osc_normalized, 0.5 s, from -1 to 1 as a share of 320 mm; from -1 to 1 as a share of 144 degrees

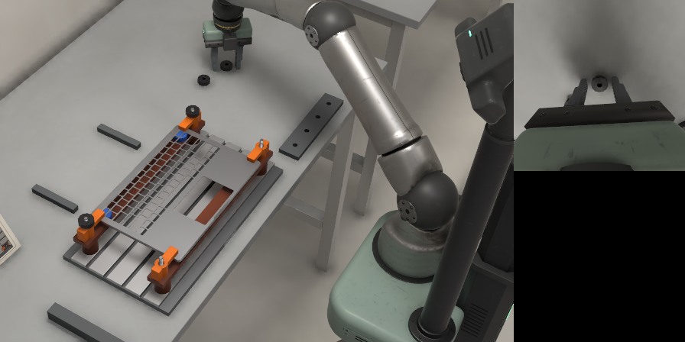R 657 -254 3, 0 0 -100, -74 -67 0, 46. Base. Camera -190 1128 1349, 32 -60 -73, -85 -52 5

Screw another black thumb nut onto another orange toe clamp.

[0.001, 0.001, 0.002, 0.000, 0.000, 0.000, 0.57, 0.000, 0.000, 0.000]
